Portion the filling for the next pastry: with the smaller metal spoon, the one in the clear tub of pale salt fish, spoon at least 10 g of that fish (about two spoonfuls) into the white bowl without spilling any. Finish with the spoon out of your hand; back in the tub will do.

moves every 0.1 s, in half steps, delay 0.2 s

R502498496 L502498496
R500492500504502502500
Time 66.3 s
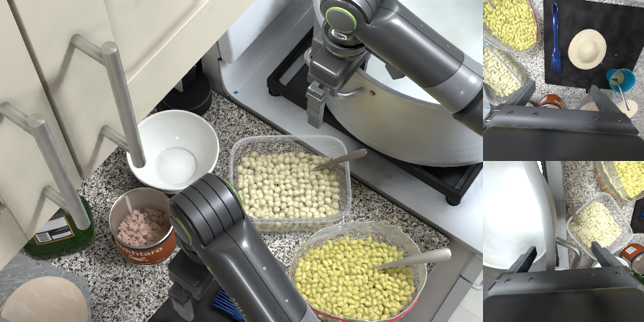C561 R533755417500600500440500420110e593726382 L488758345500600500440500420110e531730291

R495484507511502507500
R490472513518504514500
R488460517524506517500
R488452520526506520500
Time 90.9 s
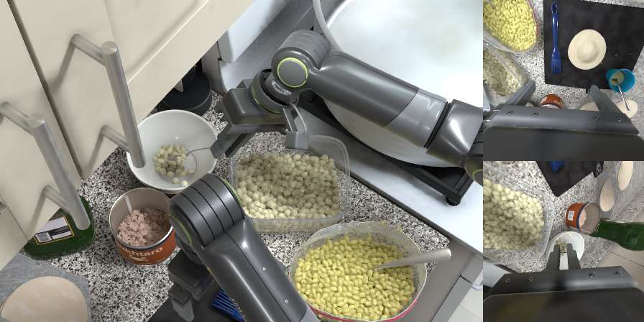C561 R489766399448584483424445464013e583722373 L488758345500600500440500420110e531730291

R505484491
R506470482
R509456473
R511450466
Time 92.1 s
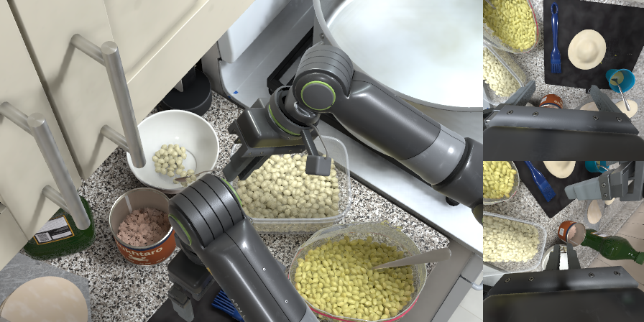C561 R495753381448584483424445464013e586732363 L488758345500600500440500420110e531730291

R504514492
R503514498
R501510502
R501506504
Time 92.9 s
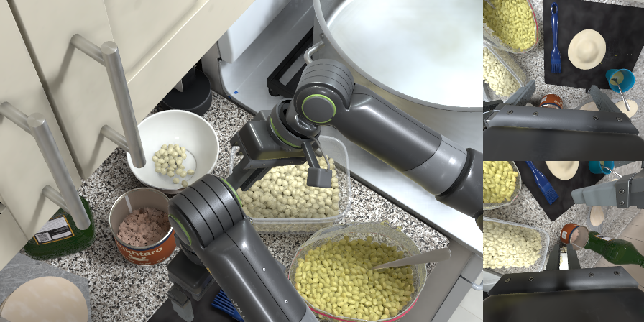C561 R495757381448584483424445464013e587734360 L488758345500600500440500420110e531730291

R496498518
R499496511
R500498503
R502498499
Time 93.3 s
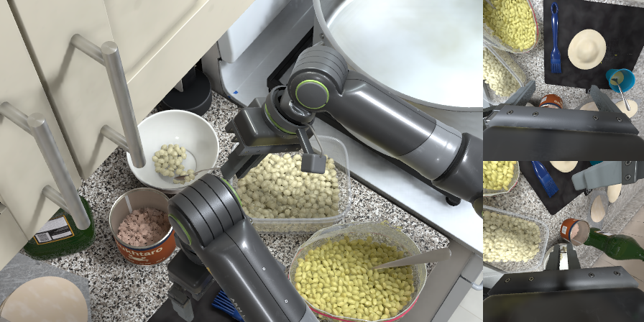C561 R493757386448584483424446464013e586731364 L488758345500600500440500420110e531730291

hold
hold
hold
hold
R502498499
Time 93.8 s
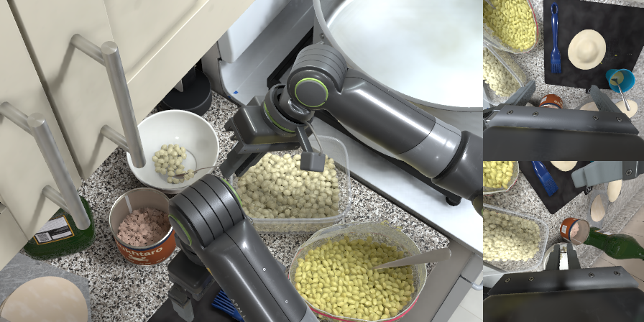C561 R493757386448584483424445464013e586731365 L488758345500600500440500420110e531730291

hold
R502498499
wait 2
R510494500506494501500
R518490504512486503500
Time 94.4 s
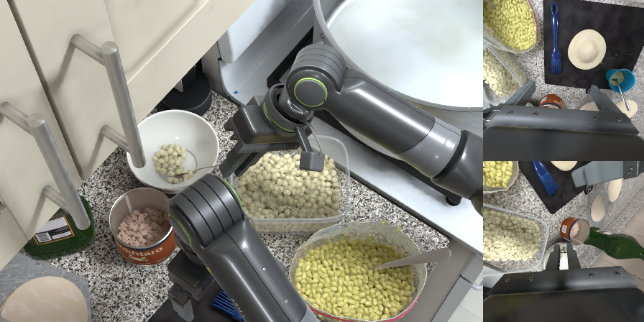C561 R493757386448584483424445464013e586731365 L488758345500600500440500420110e531730291

R525488506520480502500
R529488508524478501500
R532490508527476502500
R535492508527476502500
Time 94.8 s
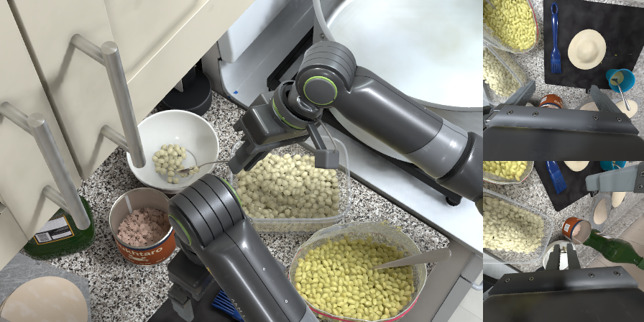C561 R497756388448585487430449450013e588732365 L488758345500600500440500420110e531730291

R539494508528478503500
R547498504530478502500
R554500501530478502500
R558500500530480502500
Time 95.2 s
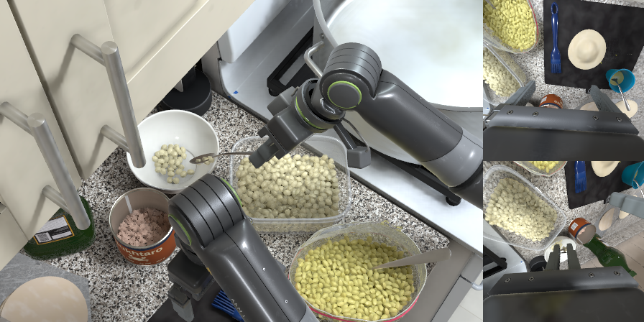C561 R505754390448585496442461429013e592737363 L488758345500600500440500420110e531730291

R564502498528480501500
R570502496526482497500
R582506491522484493500
R593510483521484491500
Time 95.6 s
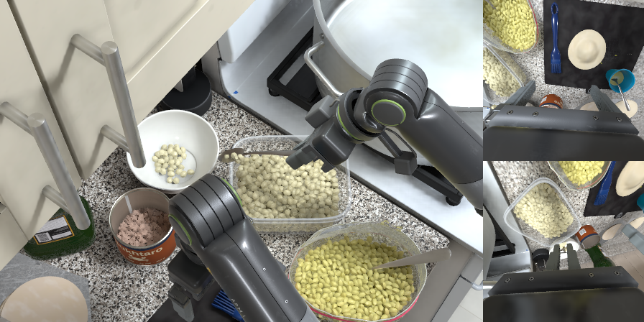C561 R518755390447585507455479413013e601745357 L488758345500600500440500420110e531730291

R598516479517484489500
R594522477513488490500
R574526480510492490500
R547530486504494489500
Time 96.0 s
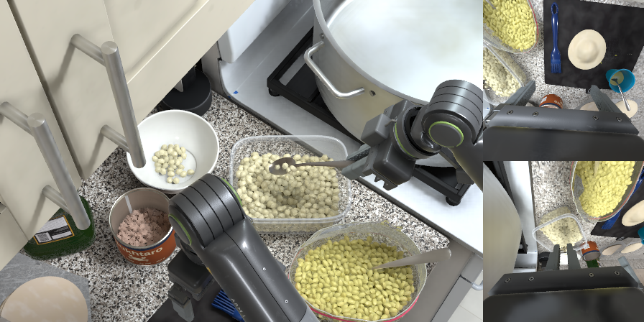C561 R539758387452587513465495406013e613753348 L488758345500600500440500420110e531730291

R519534495498496484500
R500540500495500481500
R493538501496500488500
R493532501
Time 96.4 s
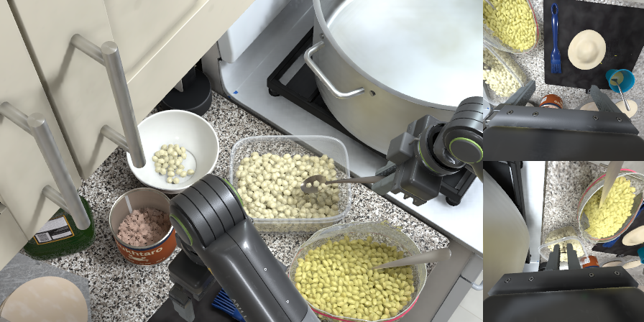C561 R547765385460591513469500405013e620756343 L488758345500600500440500420110e531729292

R493528501
R491526502501502502500
R491520502
R491512502
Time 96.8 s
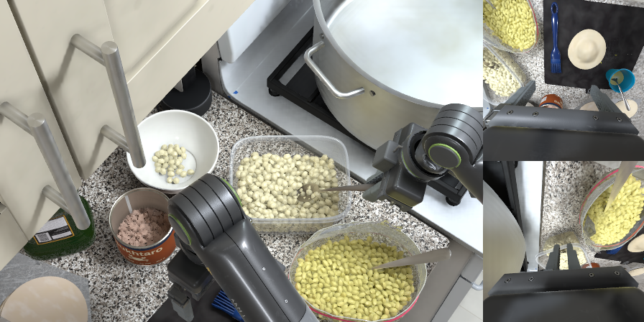C561 R545773385463592512468500405013e619756342 L488758345500600500440500420110e531729291

R493506501
hold
hold
R503498498
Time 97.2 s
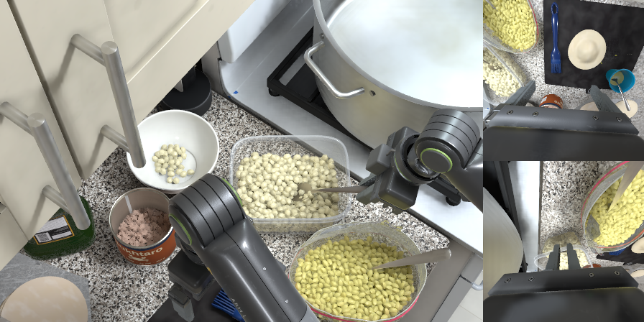C561 R543775386463592512468500405013e618756342 L488758345500600500440500420110e531729292

hold
hold
R502500499500498500521
hold
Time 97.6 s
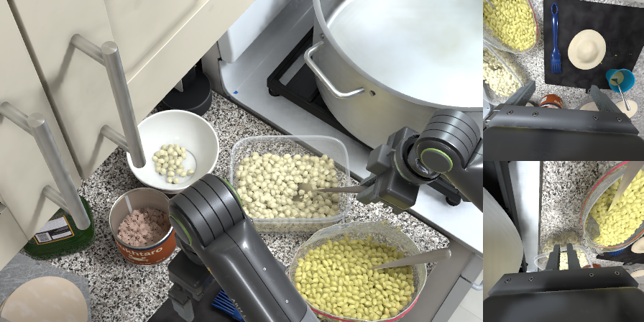C561 R543775386463592512468500405013e619756342 L488758345500600500440500420110e531729291

R500498497500500500500
R500498497
hold
hold
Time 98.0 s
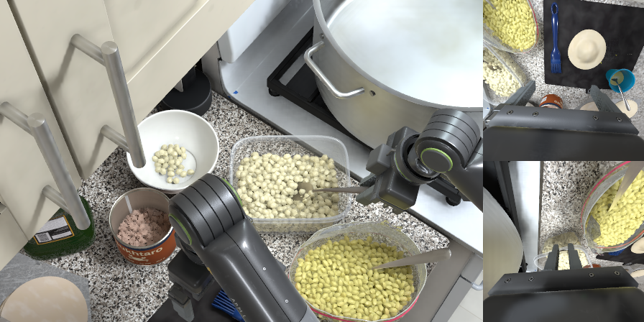C561 R543775386463592512468500405024e619756342 L488758345500600500440500420110e531729291

hold
R503490498
R506480495500500500540
R508470494500500500540
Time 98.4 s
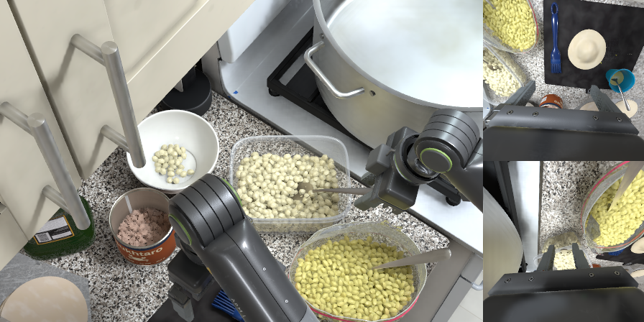C561 R543775386463592512468500405034e619756342 L488758345500600500440500420110e531729291

R509460493501500502540
R508450491501500504540
R505446491502500506540
R503440490504500512540
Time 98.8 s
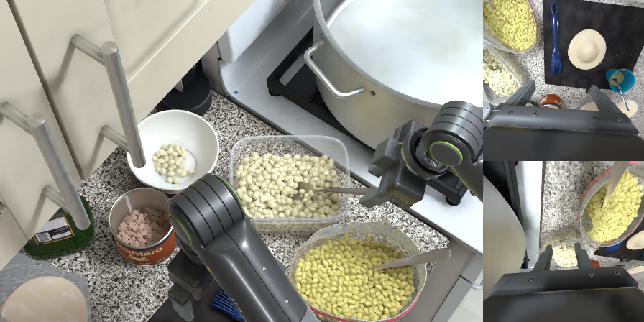C561 R545768385462592513468500405051e618755342 L488758345500600500440500420110e531729291

R499434488505500519537
R497442490506500521500
R499458493505500516500
R501476494503500508500
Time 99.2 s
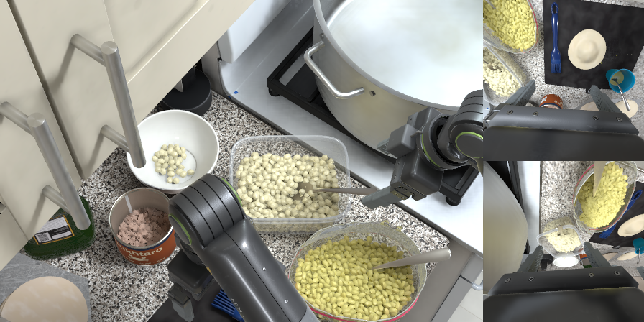C561 R545754383452586515468499405090e616755343 L488758345500600500440500420110e531729291

hold
hold
hold
hold
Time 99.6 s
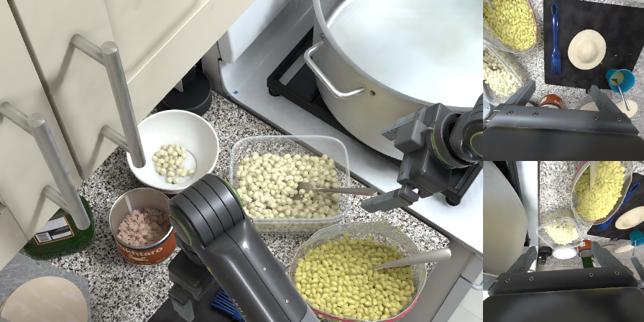C561 R544750383448583517468500405110e616755342 L488758345500600500440500420110e531729292

hold
hold
hold
hold
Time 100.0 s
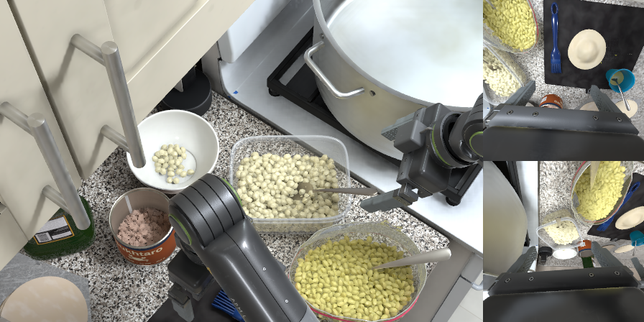C561 R544750383448584517468500405110e616755342 L488758345500600500440500420110e531729291

hold
hold
hold
hold
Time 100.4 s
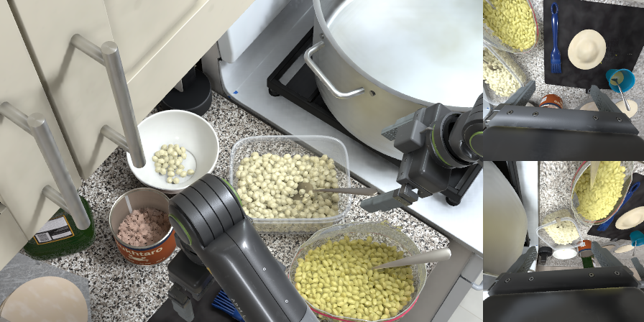C561 R544750383448584517468500405110e616755342 L488758345500600500440500420110e531729291

hold
hold
hold
hold
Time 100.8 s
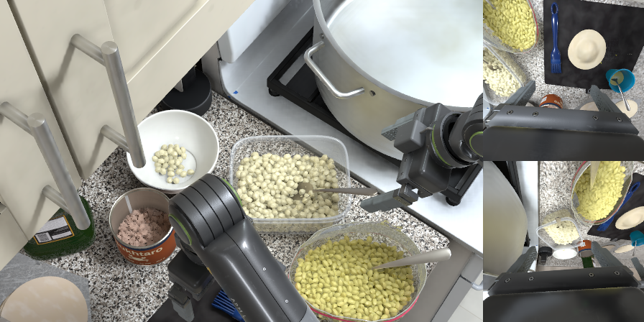C561 R544750383448584517468500405110e616755342 L488758345500600500440500420110e531729291

done
